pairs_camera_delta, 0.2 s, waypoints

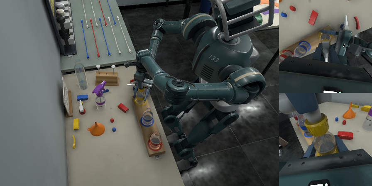R 2 29 1280, -28 92 -26, -96 -25 15, 57. L 8 -51 1203, -6 63 78, 41 -69 59, 24. Base. Camera 1087, 4 -63 -78

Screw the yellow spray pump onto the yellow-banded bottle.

R: position x=+1 y=+0 z=+0 rotation rx=+0.1 ry=-0.9 rz=-1.2 grip=-7 | L: position x=+1 y=-2 z=+2 rotation rx=-0.6 ry=+11.6 rz=+15.0 grip=-23 | base forward=+0 left=+0 turn_left=+0.0
